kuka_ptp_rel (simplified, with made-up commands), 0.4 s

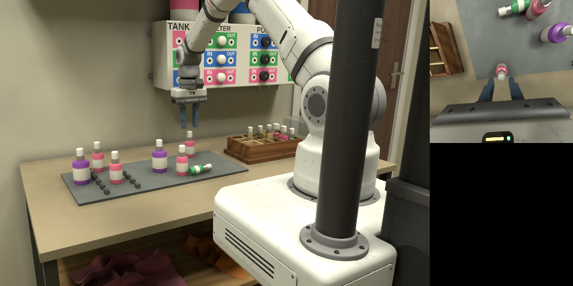R joints 2 46 81 -1 53 -1, 692 -19 122, 0 -1 -100, 1 100 -1, 32. Torso joints 496. Base. Camera -368 515 382, 83 -50 -26, -51 -86 2

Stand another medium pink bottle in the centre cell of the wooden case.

PTP_REL {A1 -0.08, A2 0.64, A3 0.26, A4 -0.01, A5 -0.88, A6 0.09}
